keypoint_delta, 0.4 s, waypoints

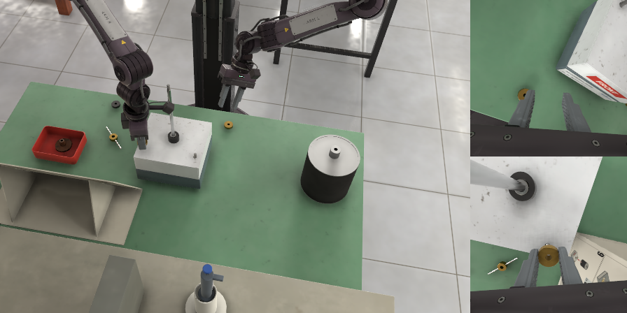R -228 1108 878, -1 100 2, 15 2 -99, 27. L 22 1140 1062, -28 87 -41, -90 -38 -20, 38. Base. Camera 2025, 3 80 60, 100 -4 0

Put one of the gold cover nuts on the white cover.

R500504501502499488498499510 L500500500500500500500501500 B500500500
